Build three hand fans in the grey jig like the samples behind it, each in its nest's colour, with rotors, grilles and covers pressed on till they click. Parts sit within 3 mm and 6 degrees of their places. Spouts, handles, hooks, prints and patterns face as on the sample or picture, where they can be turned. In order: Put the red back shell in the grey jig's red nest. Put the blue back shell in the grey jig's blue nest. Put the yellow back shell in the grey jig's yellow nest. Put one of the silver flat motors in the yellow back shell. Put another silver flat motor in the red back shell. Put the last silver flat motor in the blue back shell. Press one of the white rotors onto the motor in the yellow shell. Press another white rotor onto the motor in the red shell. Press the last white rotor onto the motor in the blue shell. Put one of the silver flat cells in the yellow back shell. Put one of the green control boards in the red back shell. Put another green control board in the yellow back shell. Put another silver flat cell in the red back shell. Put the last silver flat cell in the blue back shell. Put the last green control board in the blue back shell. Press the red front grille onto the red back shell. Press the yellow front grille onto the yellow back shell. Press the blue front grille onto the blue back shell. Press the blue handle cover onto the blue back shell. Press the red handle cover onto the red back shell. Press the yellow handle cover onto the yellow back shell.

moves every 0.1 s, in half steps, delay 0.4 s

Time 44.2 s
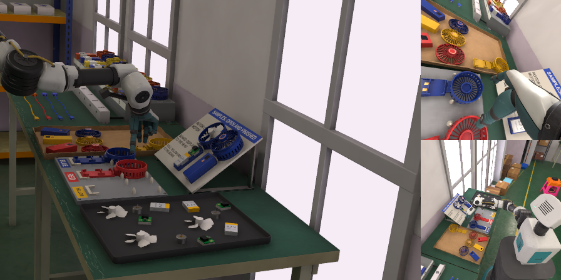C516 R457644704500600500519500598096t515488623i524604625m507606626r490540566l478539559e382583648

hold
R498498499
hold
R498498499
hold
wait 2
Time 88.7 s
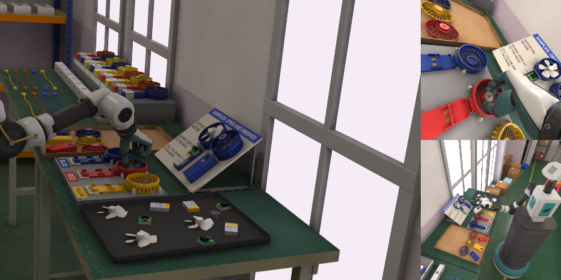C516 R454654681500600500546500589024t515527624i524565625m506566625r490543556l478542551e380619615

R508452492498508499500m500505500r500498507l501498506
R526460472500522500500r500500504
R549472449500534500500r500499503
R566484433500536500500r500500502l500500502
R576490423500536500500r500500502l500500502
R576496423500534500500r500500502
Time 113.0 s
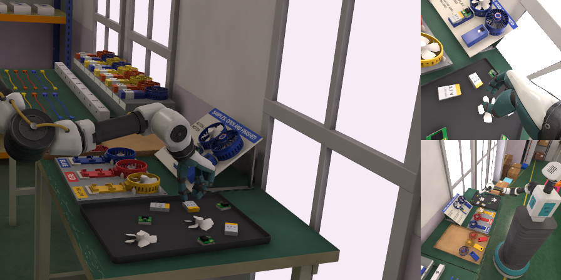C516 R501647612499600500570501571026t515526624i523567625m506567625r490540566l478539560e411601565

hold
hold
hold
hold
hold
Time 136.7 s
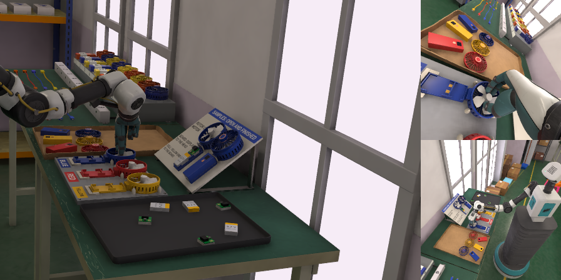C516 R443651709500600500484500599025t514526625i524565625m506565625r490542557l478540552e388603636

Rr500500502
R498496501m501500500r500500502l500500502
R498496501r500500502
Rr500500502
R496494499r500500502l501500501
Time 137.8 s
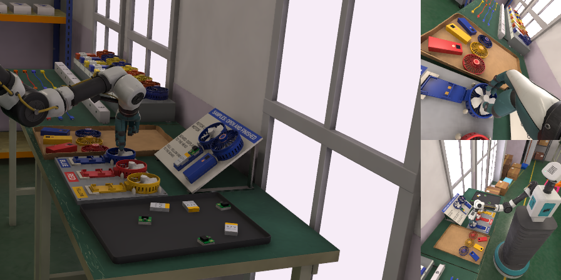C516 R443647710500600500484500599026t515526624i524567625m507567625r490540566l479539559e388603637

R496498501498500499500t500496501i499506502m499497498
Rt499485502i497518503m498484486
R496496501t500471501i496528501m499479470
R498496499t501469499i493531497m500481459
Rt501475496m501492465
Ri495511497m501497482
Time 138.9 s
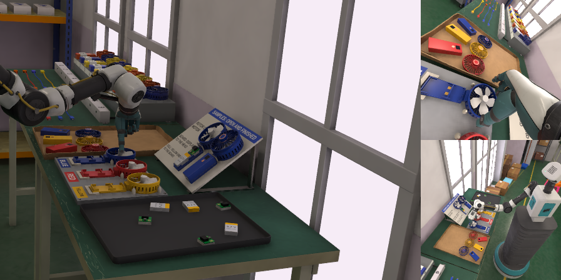C516 R443646710500600500484500599070t515489623i516605624m506543578r490541566l479539559e388602637

R502488494502508501500t500514502i500487502
R508480486501518502500t500517500i500483499
R522480464499526502500t500517497i500484497
R535482445500532500500t500512490i500488487
R548488430500538500500t501512484i501488484
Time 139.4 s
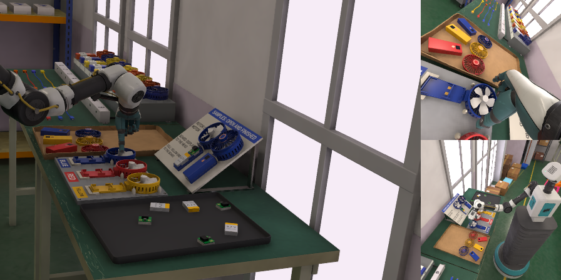C516 R443646710500600500484500599072t515488623i515605624m506543574r490541566l479539559e388602637

R554492421500538500500t500510486i501491487
R560498415498538499500t499503498i500500501
R563500411498538499500t499505498i500497500m500500498r500500498l500500498
R563502411500538500500t499498502i500499498m501500500r500499500l500499500
R564504407500538500500t500503499i501493494m500500499r500500498l500500499
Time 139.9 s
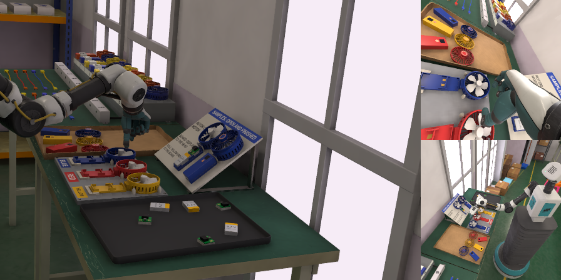C516 R452642697499600501512499599033t516513612i516579611m506543574r490541566l479539559e388608630

R564506407500538500500t500506499i501493495m500500497r500500497l500501498
R564506407499538498500t501501497i500501500m500500501r500500501l500501501
R564504409499536498500t500499499i500501500m500500501r500500501l500500501
R562506409500536500500t501497498i499505502m500500503r500500502
R564508407500538500500r500500501
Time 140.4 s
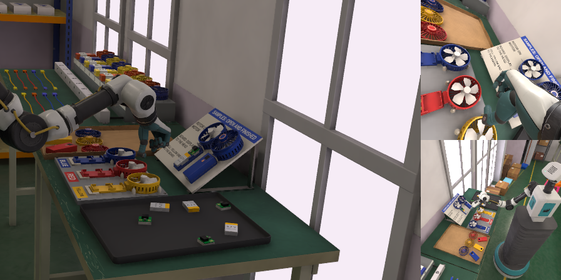C516 R469644674499600500544500590027t515517610i516574607m506543573r490540565l479539559e394613613

R561510411500538500500
R560512415498538499500
R557518418499538498500
R548526428499538498500
R541532439500536500500
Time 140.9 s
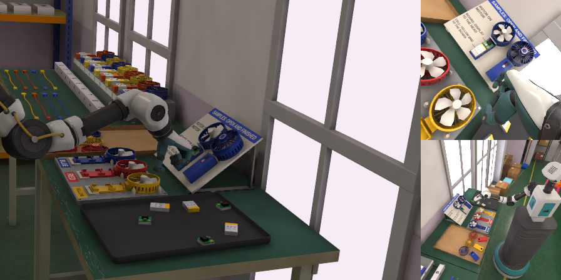C516 R486646650499600501571500570027t516518607i516576608m506543574r490540566l478539559e401613596

R527530460500530500500
R514526479499522498500
R502516494499512498500
hold
hold
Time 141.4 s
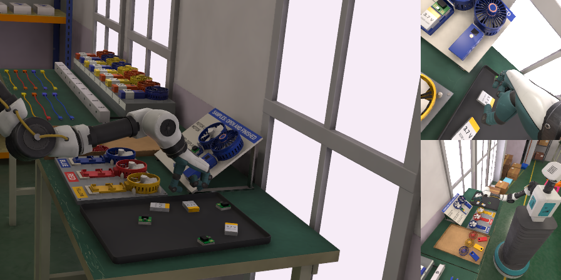C516 R500653631499600501590501543027t516518607i516576608m506543574r490540566l478539559e405610588

hold
hold
R499512502
R501528504500498500500
R499536504
R498528501
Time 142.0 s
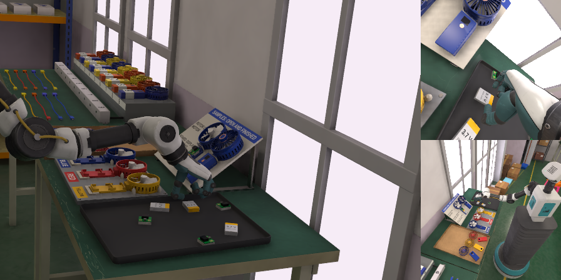C516 R501657629500600500593500536027t516518607i516576608m506543574r490540566l478539559e405610589

R496516501
R496504499
hold
hold
Rt500506499i500495500
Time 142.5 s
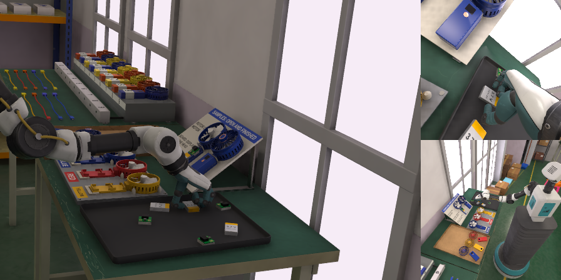C516 R502664630500600500593500537027t516518607i516576608m506543574r490540566l478539559e405610591

hold
Rt500505500
Ri500495500
hold
Rt500497500i500496501
Rt500495500i501496501
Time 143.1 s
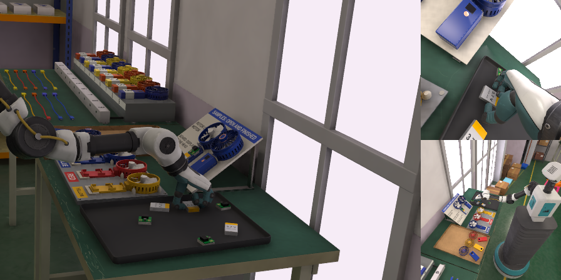C516 R502664630500600500593500537022t516522606i517573607m506543574r490540566l478539559e405610591

Rt500499500i500499500
Rt500505499i500498499m500500498r500500498l501500499
Rt500507499i500498499m500500497r500500497l501500497
R496486501500498500500i501497499m500500497
R496466501500494500500t501504499i501496499m500500497r500500497
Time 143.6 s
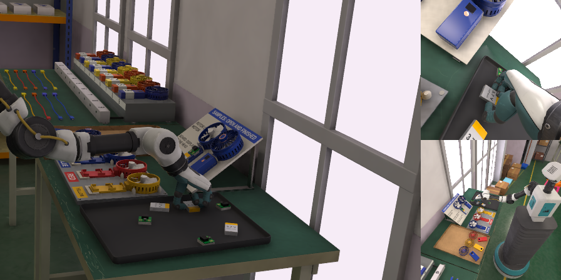C516 R502664630500600500593500537020t516521606i517567607m506543574r490540566l478539559e405610591

R485450502500480500500t501504499i501495499m500500497r500500497l501500498
R462446509500462500500m500500497l501501498
R441454513500448500500m500500497r500500497l500501498
R423464519500442500500m500500497r500500497l500500498
R414474520500442500500
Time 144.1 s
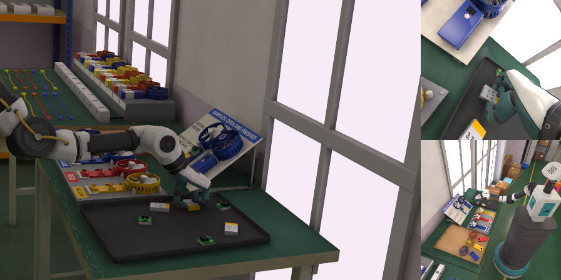C516 R502662630500600500592500538016t516524606i518567607m506543571r490540563l479539556e405610590

R405482522500440500500m500500497r500501498l500501498
R403486524499440502500
R402490526501440502500
R402490526501440502500m500501498r499501499l500501499
R401492523499440502500
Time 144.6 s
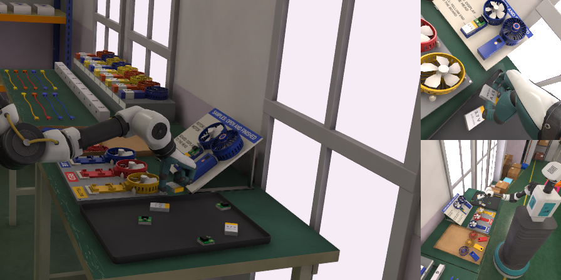C516 R487652633501600500568500573015t517525606i518567608m506544567r491540559l479540553e401612577

R405494524499442502500
R406500525501442502500m500501499r500501499
R413508522501442502500
R424516519499442502500
R442522516499450502500
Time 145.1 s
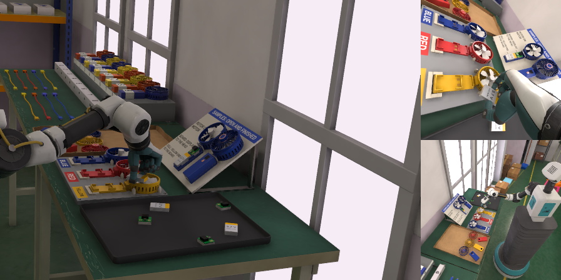C516 R462650639501600499521500598016t517525606i518567608m506544563r490541557l478542552e396614569

R466524512502462501500
R484520506502476501500
R493510502
hold
hold
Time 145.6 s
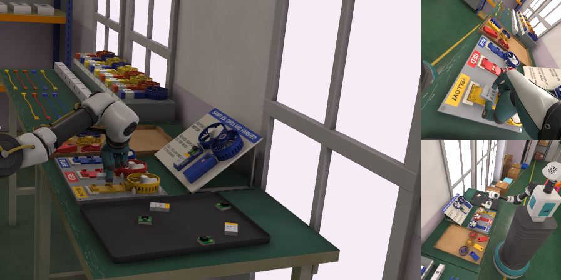C516 R442653644500600500472500596016t517525606i518567608m506545562r490542556l478542551e391618573

hold
hold
hold
hold
R499498498498498499500
R500502494
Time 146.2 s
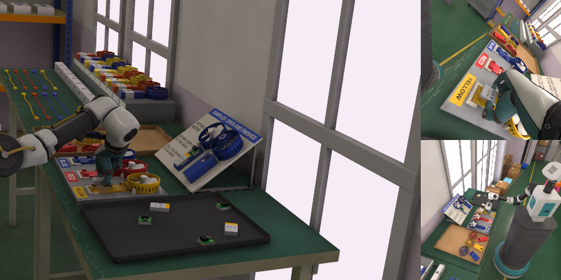C516 R440656644500600500462499593016t517525606i518567608m506545562r490542556l478542551e390618576

R501508496t499502499i501494497r500501499
R499514498
R498516499
R498514501
R498508501
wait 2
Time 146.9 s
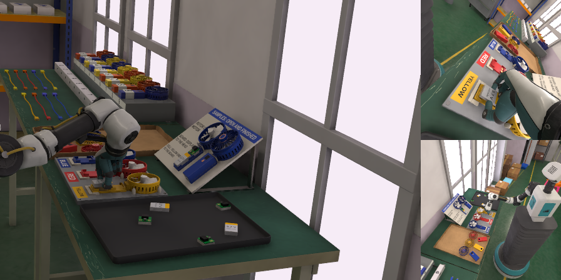C516 R440658644500600500461500592016t517525606i518567608m506545562r490543556l478542551e390618576

R498498501t499501500i500497499
R498496501t500500501i500499500
R498494501t500498500i500502500
Rt500495501i500504500
R500492500t499493500i499506500m500499503r500499502l500499501
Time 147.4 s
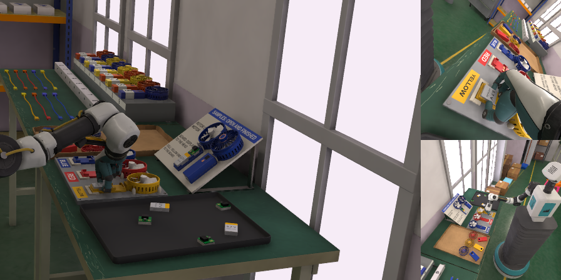C516 R440660643500600500461500592016t517525606i518567607m506545562r490543556l478542551e389619576

R500486500t499495499i499506500m500499506r500497503l500498504
R498480501t500498499i499503500r500498506l500499503
R498480501m500500506r500499504l501499505
R498486501t500501500m500500506r500500503
Rr500500502l501499504
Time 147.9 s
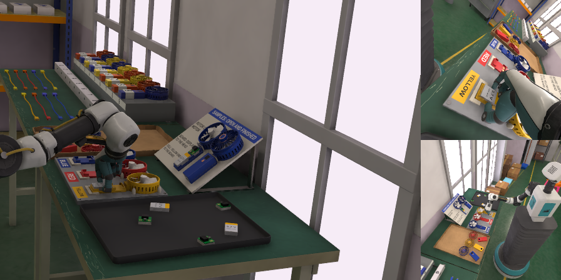C516 R440659643500600500461500592024t516520607i517572608m506545564r490542557l478541552e389619576

Rm500499503r500500502
Rr500500502l500500502
Rm500500501r500500502
Rr500500502l500500501
R498494499t501504500i501495500r500500502
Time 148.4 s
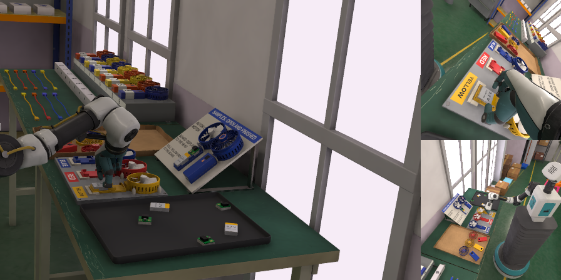C516 R440656644500600500461500592025t516519607i516574607m506544573r490540563l479539558e390618575

R498480499500498500500
R500466494500494500500
R508464471500484500500t500502500i500497500
R513470443500474500500t500503500
R518482426500470500500t500501500i499500500
R518492426500470500500t500501499i500497499m500500499r500500499l500500499
R513502443500476500500t500501500i500499500m500499500r499500500l501500500
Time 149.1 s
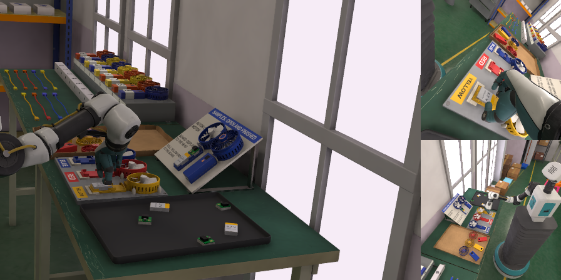C516 R440653643500600500460500592019t517523606i517570607m506544574r490540566l479539560e392617574

R507506467500482500500t500501499i500498499l500500499
R501504488t500501500i500501500m500500501r500500501l500500501
hold
Ri500501501
hold
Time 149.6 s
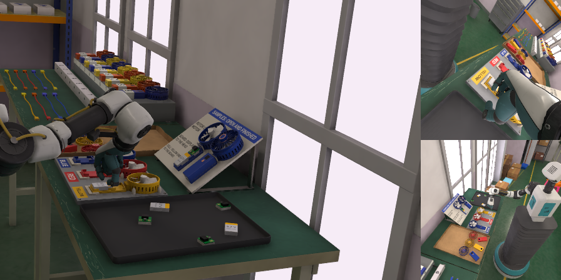C516 R445650627500600500439500580015t517525606i517567607m506544574r490540565l479539559e401608560

hold
hold
R498498501
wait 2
R499498502 B499499501
B498497504
B496494508
B493490512
